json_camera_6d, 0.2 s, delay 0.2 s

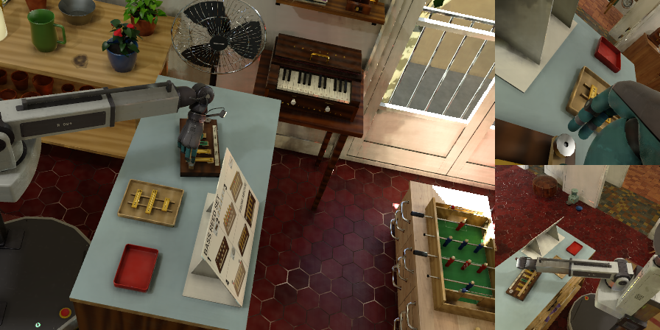R -199 -38 1972, -14 64 76, -24 72 -65, 37, tips 15 21 122, 24 73 123, 6 74 123, -8 32 78, -18 32 70. Base. Camera 1584, 14 -64 -75
{"arm": {"position": [-0.199, -0.038, 1.972], "rotation": [0.960, 0.275, -0.055, -0.243, 0.719, -0.651], "gripper": 0.037, "thumb": [0.015, 0.021, 0.122], "index": [0.024, 0.073, 0.123], "middle": [0.006, 0.074, 0.123], "ring": [-0.008, 0.032, 0.078], "little": [-0.018, 0.032, 0.070]}, "base": [0.000, 0.000, 0.000]}

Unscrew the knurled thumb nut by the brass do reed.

{"arm": {"position": [-0.201, -0.029, 1.965], "rotation": [0.929, 0.351, -0.117, -0.340, 0.683, -0.646], "gripper": 0.037, "thumb": [0.015, 0.021, 0.122], "index": [0.024, 0.073, 0.123], "middle": [0.006, 0.074, 0.123], "ring": [-0.008, 0.031, 0.077], "little": [-0.018, 0.032, 0.071]}, "base": [0.000, 0.000, 0.000]}
